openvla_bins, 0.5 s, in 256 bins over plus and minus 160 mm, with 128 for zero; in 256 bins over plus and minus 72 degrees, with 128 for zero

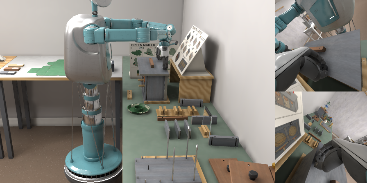R 184 -164 1993, -2 94 35, -11 35 -93, 19, tips 15 29 124, 24 63 125, 6 63 125. L 172 -254 2221, -1 93 36, 59 -28 75, 19, tips 15 -29 124, 24 -62 125, 7 -62 125. Base. Camera 788, 2 -93 -36

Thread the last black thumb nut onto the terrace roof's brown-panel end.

128 125 126 128 126 127 58 126 107 135 130 139 131 128 140 132 128 125 127 128 126 127 57 127 148 135 130 116 132 129 117 132 128 128 128
